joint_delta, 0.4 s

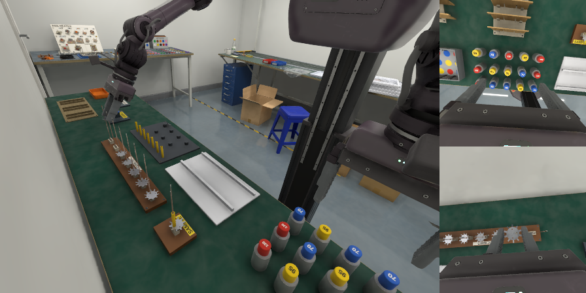R joints 41 75 -66 90 -33 -15 -87, 544 -445 142, 53 0 -85, -1 -100 0, 35. L joints 100 56 -116 117 -72 -3 149, 406 238 216, 0 0 -100, 0 -100 0, 110. Torso joints 873. Base. Camera 673 229 430, -57 -61 -54, -75 65 6

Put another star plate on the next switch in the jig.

R465441477424569507461487 B500500500
